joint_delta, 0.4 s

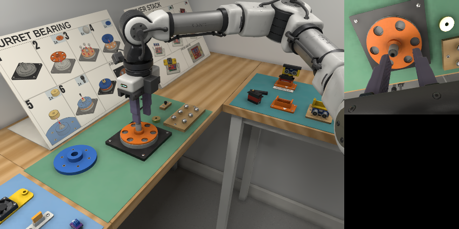R joints 56 100 -87 108 -80 90 -131, 717 -12 77, 1 0 -100, 5 -100 0, 34. Torso joints 601. Base. Camera 311 434 453, 48 -69 -53, -82 -57 0

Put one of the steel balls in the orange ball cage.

R625494515519500512397500 B500500500
